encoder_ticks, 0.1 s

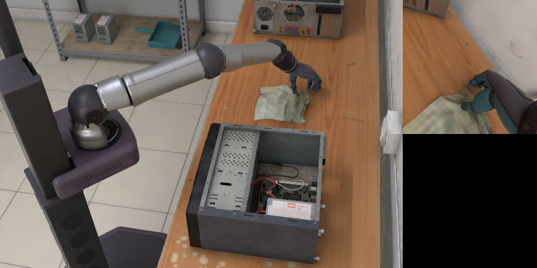R joints 10 85 39 38 106 -36 -129, 831 8 28, 1 -1 -100, 97 -26 1, 46, tips 16 24 127, 21 79 127, 4 91 126, -13 94 122, -28 95 107. Torso joints 692. Camera -205 -1105 1252, 35 63 -69, 84 -53 -7
2158,3015,2487,2476,3252,1635,576,46,16,24,127,21,79,127,4,91,126,-13,94,122,-28,95,107,692

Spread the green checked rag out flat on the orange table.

2117,3005,2442,2463,3234,1570,731,51,15,-1,124,21,92,125,4,88,125,-13,91,122,-28,92,108,692
